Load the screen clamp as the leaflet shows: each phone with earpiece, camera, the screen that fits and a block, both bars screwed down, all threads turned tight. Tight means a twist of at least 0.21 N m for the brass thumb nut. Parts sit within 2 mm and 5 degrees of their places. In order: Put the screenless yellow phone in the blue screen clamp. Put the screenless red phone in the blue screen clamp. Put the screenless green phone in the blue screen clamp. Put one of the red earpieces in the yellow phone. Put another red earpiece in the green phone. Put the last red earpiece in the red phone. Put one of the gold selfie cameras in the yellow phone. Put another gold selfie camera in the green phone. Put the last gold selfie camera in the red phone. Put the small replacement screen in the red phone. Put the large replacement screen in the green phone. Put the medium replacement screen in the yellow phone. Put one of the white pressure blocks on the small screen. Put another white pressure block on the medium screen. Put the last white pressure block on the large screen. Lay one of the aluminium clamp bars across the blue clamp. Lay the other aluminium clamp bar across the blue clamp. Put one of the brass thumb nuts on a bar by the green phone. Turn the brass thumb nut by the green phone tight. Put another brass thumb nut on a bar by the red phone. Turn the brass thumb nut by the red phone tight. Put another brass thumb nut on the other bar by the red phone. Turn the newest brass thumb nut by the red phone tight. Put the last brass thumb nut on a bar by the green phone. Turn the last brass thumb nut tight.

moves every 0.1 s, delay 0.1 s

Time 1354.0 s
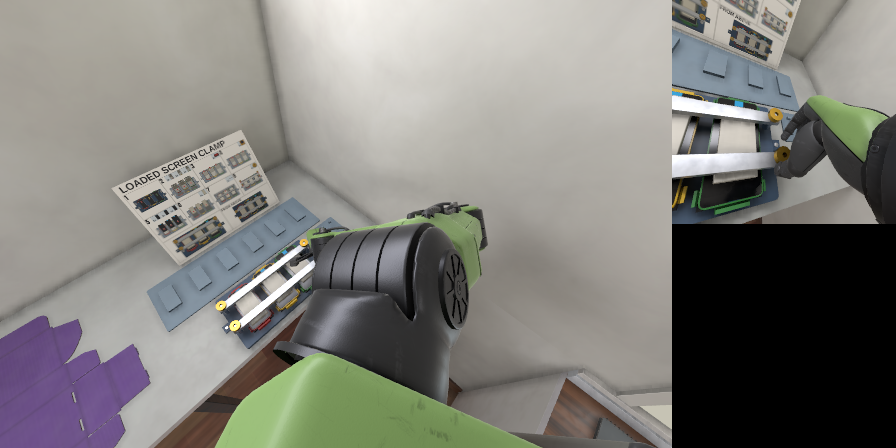C553 R482672351499600501475499597024t511518625i515569626m506544574r490540566e558597321 E432553

R500500480497500500500t504505500
R513500485497500500500t500501500
R522500494499500499500t498498500
R530500503500500498500
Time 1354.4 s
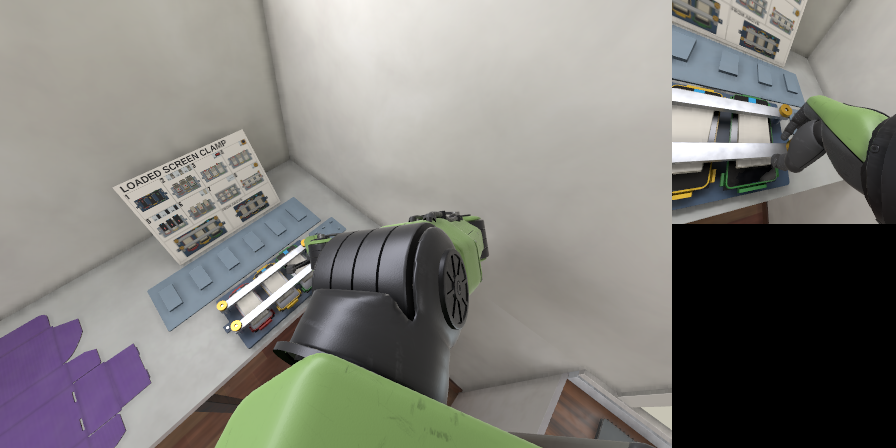C553 R483672344500600497475502597016t516526625i516569626m506544574r490540566e560600317 E432553

R530501511501501497500i499499499
R526502517501502498500i497492498
R513500514501501501500i499490498
R504500508i500497500
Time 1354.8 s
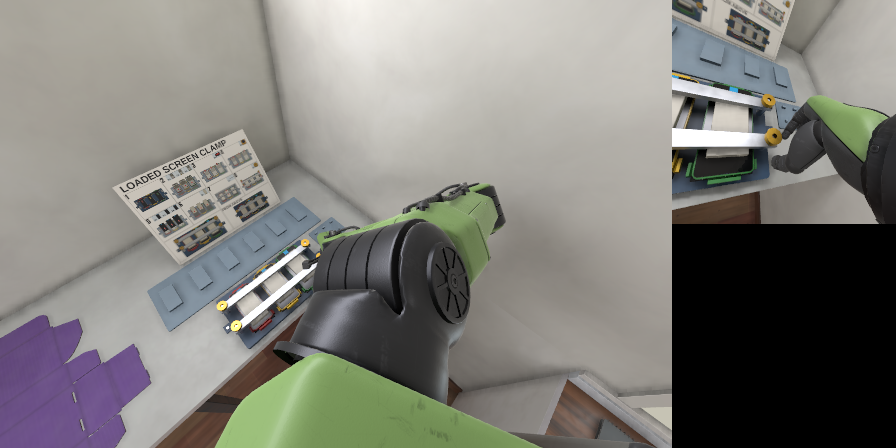C553 R492672349501600499476501597018t515524624i515570625m506544574r490540566e563587324 E432553

R498500502i500500501
hold
hold
hold
